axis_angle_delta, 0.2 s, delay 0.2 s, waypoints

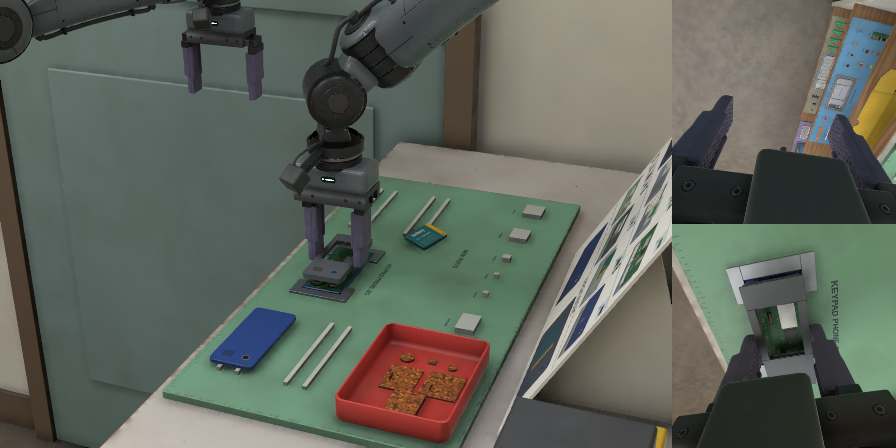R 159 -293 41, 0 -1 -100, -1 -100 1, 49. L 463 17 126, 0 0 -100, 0 -100 0, 94. Base. Camera -965 -754 661, 83 34 -43, 37 -93 -2

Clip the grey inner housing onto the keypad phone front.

right position: 0.0 0.0 -0.4; rotation: 0.82 0.02 -0.57 0.8; gripper: 3.9
left position: 0.0 0.0 0.0
base: 0.0 0.0 0.0
